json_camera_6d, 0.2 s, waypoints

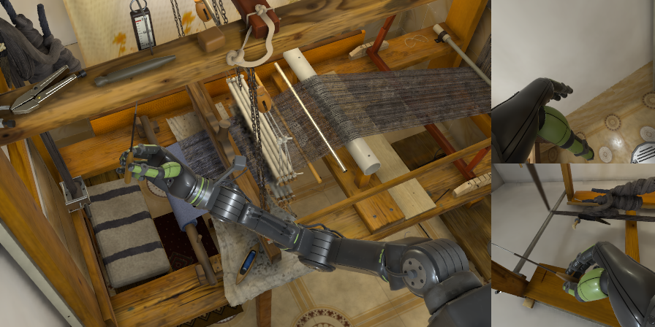R -213 -2 1017, -64 -2 -77, -55 -69 47, 9, tips 16 35 125, 22 60 126, 5 57 124, -9 32 89, -28 70 109. L 202 255 574, 0 56 83, 92 -33 22, 96, tips 15 12 123, 21 -106 124, 4 -106 125, -13 -107 122, -28 -104 102. Camera 2174, 0 -56 -83
{"right": {"position": [-0.213, -0.002, 1.017], "rotation": [0.541, -0.725, -0.426, -0.551, -0.688, 0.472], "gripper": 0.009, "thumb": [0.016, 0.035, 0.125], "index": [0.022, 0.060, 0.126], "middle": [0.005, 0.057, 0.124], "ring": [-0.009, 0.032, 0.089], "little": [-0.028, 0.070, 0.109]}, "left": {"position": [0.202, 0.255, 0.574], "rotation": [-0.400, -0.756, 0.518, 0.916, -0.333, 0.222], "gripper": 0.096, "thumb": [0.015, 0.012, 0.123], "index": [0.021, -0.106, 0.124], "middle": [0.004, -0.106, 0.125], "ring": [-0.013, -0.107, 0.122], "little": [-0.028, -0.104, 0.102]}}

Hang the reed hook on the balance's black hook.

{"right": {"position": [-0.202, -0.002, 1.019], "rotation": [0.545, -0.721, -0.428, -0.545, -0.692, 0.473], "gripper": 0.000, "thumb": [0.015, 0.042, 0.123], "index": [0.022, 0.057, 0.125], "middle": [0.005, 0.053, 0.123], "ring": [-0.009, 0.032, 0.090], "little": [-0.027, 0.069, 0.109]}, "left": {"position": [0.202, 0.255, 0.574], "rotation": [-0.401, -0.757, 0.517, 0.916, -0.333, 0.223], "gripper": 0.096, "thumb": [0.015, 0.012, 0.123], "index": [0.021, -0.106, 0.124], "middle": [0.004, -0.106, 0.125], "ring": [-0.013, -0.107, 0.122], "little": [-0.028, -0.104, 0.102]}}
